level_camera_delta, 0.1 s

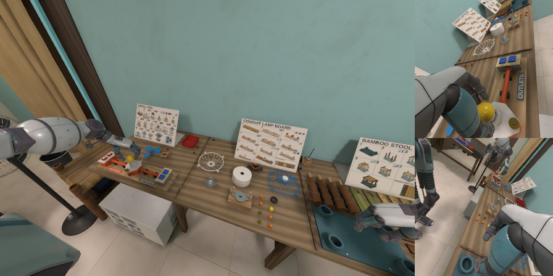R 551 531 183, 1 100 0, -91 1 41, 27, tips 21 25 154, 22 91 155, 9 55 92. L -489 617 624, -1 100 0, -95 0 -32, 51, tips 21 -22 153, 34 -94 154, 9 -94 154. Base. Camera 1551, 0 60 80, 100 0 0

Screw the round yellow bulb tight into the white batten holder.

R500500499500500500501t501500500i500500500m500500499 L499499499501462500501t500500500i500501500m500500500 B500500500
